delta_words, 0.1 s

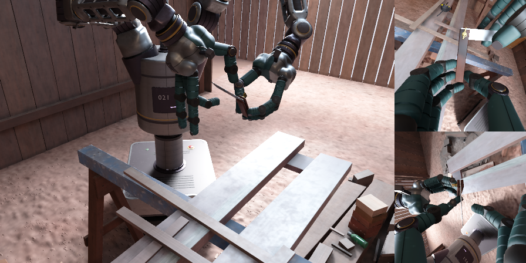R 83 348 969, 61 76 24, -61 64 -46, 62, tips 0 -47 223, 37 164 207, 0 44 225, -37 165 206. L 169 434 1009, -56 62 -55, -82 -32 47, 18, tips 0 22 231, 37 -21 234, 0 -24 234, -37 0 229. Camera 1393, 0 45 89, 100 0 0

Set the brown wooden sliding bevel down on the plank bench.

R left 4 up 5 near 2 open 1t500500500i500500500m500499499r500499501 L right 0 tipaway 0 close 15t500482493i500512495m500521492r500500500
